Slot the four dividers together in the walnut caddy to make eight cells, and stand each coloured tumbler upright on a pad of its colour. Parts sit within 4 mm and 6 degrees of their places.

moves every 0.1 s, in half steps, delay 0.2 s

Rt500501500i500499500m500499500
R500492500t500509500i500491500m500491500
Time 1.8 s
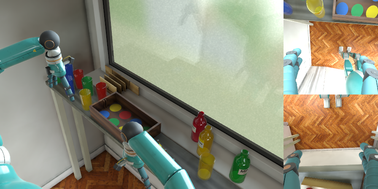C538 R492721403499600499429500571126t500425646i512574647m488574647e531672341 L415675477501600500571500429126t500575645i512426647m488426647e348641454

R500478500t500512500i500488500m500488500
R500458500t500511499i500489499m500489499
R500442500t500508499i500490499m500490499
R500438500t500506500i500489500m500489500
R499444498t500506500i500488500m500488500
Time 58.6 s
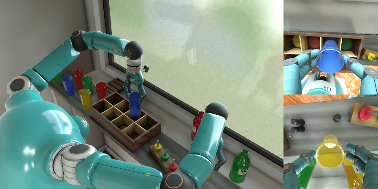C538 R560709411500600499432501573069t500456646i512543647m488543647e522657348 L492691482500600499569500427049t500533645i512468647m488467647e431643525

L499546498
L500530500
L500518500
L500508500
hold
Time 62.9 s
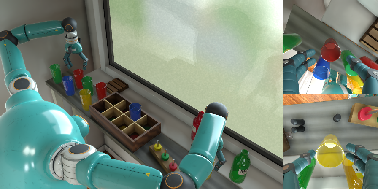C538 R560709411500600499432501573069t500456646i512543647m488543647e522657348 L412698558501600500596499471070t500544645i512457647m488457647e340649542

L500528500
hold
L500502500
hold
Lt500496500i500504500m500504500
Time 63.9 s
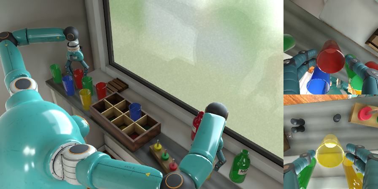C538 R560709411500600499432501573069t500456646i512543647m488543647e522657348 L412708558501600500596499471061t500540646i512461647m488461647e339651542

Lt500495500i500505500m500505500
Lt500495500i500505500m500505500
Lt500501500i500501500m500505500
Lt500497499i500502499m500502499
Lt500493499i500505499m500504499
Lt500489498i500507499m500505499
L500494500m500506499
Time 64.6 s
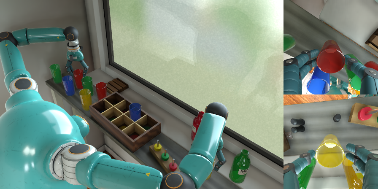C538 R560709411500600499432501573069t500456646i512543647m488543647e522657348 L412708558501600500596499471050t500534646i512467647m488468647e339651542

L500474500t500490498i500508499m500507499
L500448500
L503416496
L507394492
L514402482501500502500
L524424471
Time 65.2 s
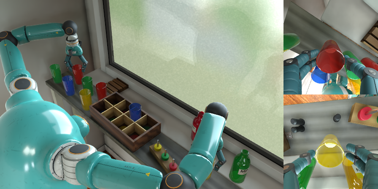C538 R560709411500600499432501573069t500456646i512543647m488543647e522657348 L413697558501600500596499471049t500533645i512467647m488468647e340649542

L538450451e541482511
L554470432
L568486414
L576496404
L579498402
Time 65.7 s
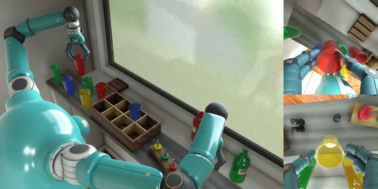C538 R559709411500600499432501573069t500456646i512543647m488543647e522657348 L421679547500600500596500471049t500533645i512467647m488468647e350645545

L577498401e591478505
L577498401e597472498
L577498401e602474491
L579500402e606478485
L579498402e605476474
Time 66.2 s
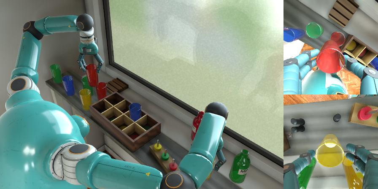C538 R560708411500600499432501573069t500456646i512543647m488543647e522657348 L441678520500600500596500471049t500533645i512467647m488468647e374640547

L577498401
L577498401
L577500401
L577498401
L577498401e592484427
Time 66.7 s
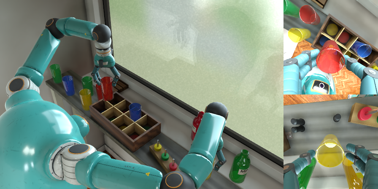C538 R560709411500600499432501573069t500456646i512543647m488543647e522657348 L462678493499600500596501471049t500533645i512467647m488468647e405634538

L578498403e585486419
L574500405e577492416
L569500412
L552502433
L533500458
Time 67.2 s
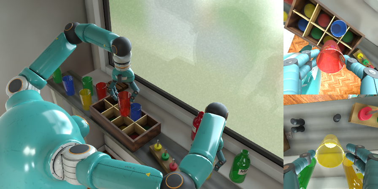C538 R560709411500600499432501573069t500456646i512543647m488543647e522657348 L483678466499600500596501471049t500533645i512467647m488468647e430630517

L516500481
hold
hold
hold
L499522498
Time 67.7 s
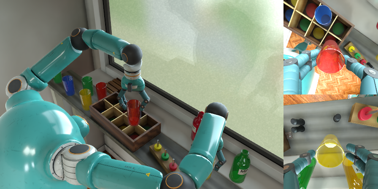C538 R560709411500600499432501573069t500456646i512543647m488543647e522657348 L491678455500600500596500471049t500533645i512467647m488468647e437631506

L499550498
L500582500
L498598501
L498594501
L500574500
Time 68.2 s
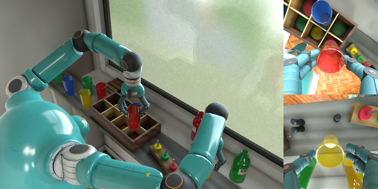C538 R560709411500600499432501573069t500456646i512543647m488543647e522657348 L491689455500600500596500471049t500533645i512467647m488468647e439635509

L500546500
L500522500
L500506500
L500504500
hold
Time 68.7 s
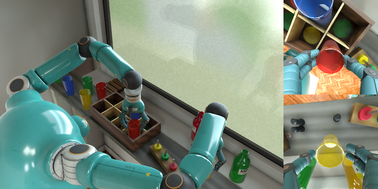C538 R560709411500600499432501573069t500456646i512543647m488543647e522657348 L491706455500600500596500471049t500533645i512467647m488468647e441643511

hold
Rt500504500i500496500m500496500 Lt500493499i500506499m500505499
Rt500505500i500495500m500495500 L500502500t500498500i500502500m500502500
Rt500505500i500495500m500495500 Lt500501500i500499500m500499500
Rt500505500i500495500m500495500 Lt500502500i500498500m500498500
Rt500505500i500495500m500495500 Lt500503500i500497500m500497500
Rt500505500i500495500m500495500 L500496500t500504500i500496500m500496500
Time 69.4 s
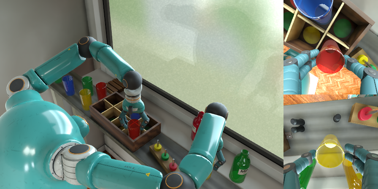C538 R560709411500600499432501573061t500460646i512539647m488539647e522657348 L491706455500600500596500471050t500534646i512466647m488467647e441643511

Rt500501500i500495500m500495500 L498472501t500509500i500492500m500491500
Rt500499500i500495500m500495500 L497448504
Rt500501500i500499500m500499500 L490440511t500505500
Rt500506499i500499500m500499500 L475444523
Rt500511498i500497499m500497499 L455462546e454472542
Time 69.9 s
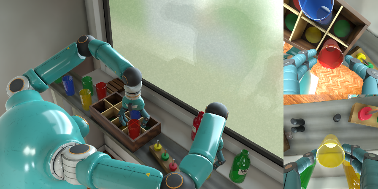C538 R560709411500600499432501573051t500464646i512532647m488532647e522657348 L491700455500600500596500471066t500542646i512459647m488459647e440640511

R500496500t500511498i500494499m500494499 L435482567
R498472501 L418496584
R498444501i500492498m500492498 L410502590
R495420504500498500500 L407504593
R488410508500494500500 L407506593
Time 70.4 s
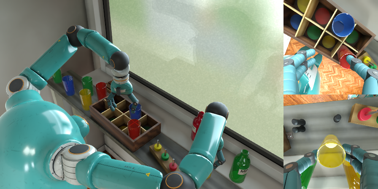C538 R560707411500600499432501573049t500467645i512533647m488533647e522657348 L477692469501600500596499471070t500544646i512457647m488457647e426635525

R468426522500488500500 L407504593501500502500
R447450537500484500500 L407504593e374514552
R420468554500478500500 L407504593e369512536
R400474568500474500500 L407504593e362518526
R391478574500472500500 L407502593e360522514
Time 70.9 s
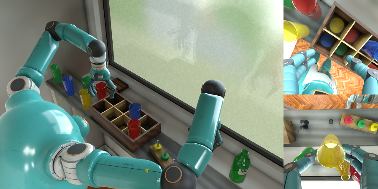C538 R553688416500600499426500568048t500466645i512532646m488532646e523653352 L452693495501600500596499471070t500544646i512457647m488457647e395639545

R390480575499470503500e513482560 L405504594e361524498
R390478575499470503500e507468565 L407504593e363522483
R390480575501472502500e505468575 L407504593e373522472
R390478575501472502500e500466582 L407502593e381518460
R391482574501470502500e492460586 L407504593
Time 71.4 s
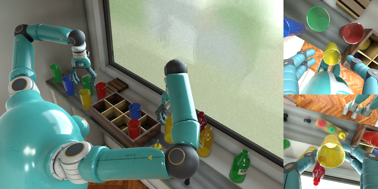C538 R525681436500600498411501546048t500466645i512532646m488532646e526648366 L427694521500600500596500471070t500544646i512457647m488457647e357645547

R390488575501470502500e488466595 L408504595
R390492575501472502500e481472604 L407504593
R394498575501472502500 L407504593
R400504568501474502500 L409504592
R423508552501480502500 L413504591
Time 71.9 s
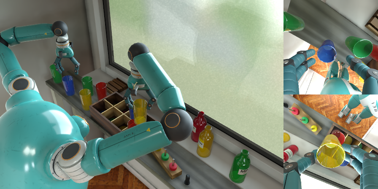C538 R495677457500600499402500520048t500466645i512532646m488532646e524638392 L402695547501600500596499471070t500544646i512457647m488457647e329649534

R450508535500486500500 L416504585
R476504516 L437502563
L460500541
R502500499 L481500520
hold
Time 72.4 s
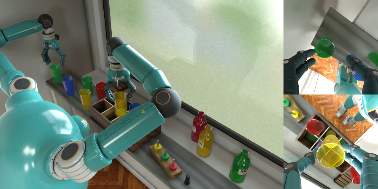C538 R477679469500600498400500504048t500466645i512532646m488532646e519637410 L379696570500600500596499471070t500544646i512457647m488457647e320650526

hold
hold
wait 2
L502500499
hold
hold
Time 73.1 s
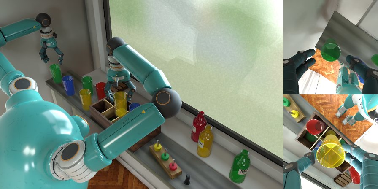C538 R477679469500600499400500504048t500466645i512532646m488532646e519637410 L377696573500600500596500471070t500544646i512457647m488457647e320650526

hold
R501522502 L499526498e495508498
R504550503500498500500 L498550496
R504582503497498499500e515534504 L499556498
R504598503e516540506 L499548498
R501592502e514542506 L500528500
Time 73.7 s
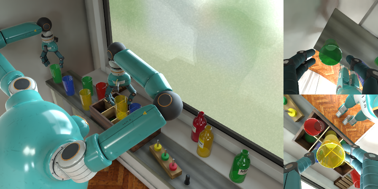C538 R477687469500600499400500503048t500466645i512532646m488532646e520640410 L377703572500600500596500471070t500544646i512457647m488457647e319651526

R500574500e512536506 L500508500
R500544500
R500524500
R500506500
hold
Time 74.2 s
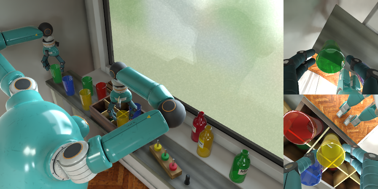C538 R477706469500600498400500503048t500466645i512532646m488532646e523649412 L377708572500600500596500471070t500544646i512457647m488457647e319651525

hold
Rt500507499i500495500m500495500 Lt500496500i500504500m500504500
R500500500t500502500i500498500m500498500 Lt500495500i500505500m500505500
Rt500499500i500501500m500501500 Lt500495500i500505500m500505500
Rt500498500i500502500m500502500 L500500500t500495500i500505500m500505500
Rt500497500i500503500m500503500 Lt500495500i500505500m500505500
